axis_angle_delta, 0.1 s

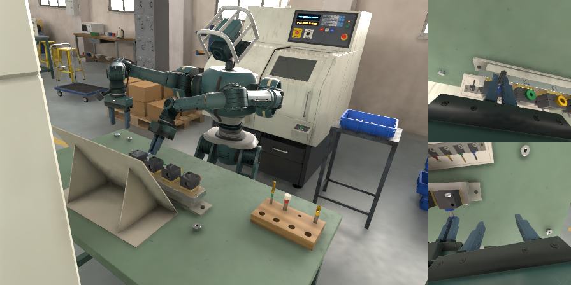R 439 -313 182, 0 -1 -100, 0 -100 1, 66. L 436 -153 90, 57 -11 -82, 19 98 0, 9. Base. Camera 1327 496 631, -84 -35 -41, -41 91 6

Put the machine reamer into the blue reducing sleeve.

right position: 0.0 0.0 0.0
left position: 1.4 -0.3 0.0; rotation: -0.41 -0.83 0.37 0.2; gripper: 0.0
base: 0.0 0.0 0.0
